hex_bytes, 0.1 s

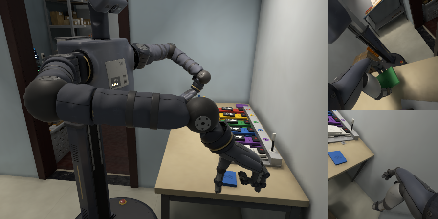R 173 363 457, 0 100 -1, 99 0 13, 79, tips 15 0 125, 24 93 126, 6 94 126, -10 40 66, -21 39 60. L 108 458 1224, 0 100 1, 98 0 21, 47, tips 15 -14 124, 24 -76 125, 6 -77 125, -10 -42 57, -21 -40 52. Base. Camera 1346, 0 34 94, 100 1 0

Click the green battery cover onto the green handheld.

8008008008008008002BB80080080080080080080080080080080080080080080077D8508037FC7F1613A988008008008008008008008008008008008007FB7F47F5800800800
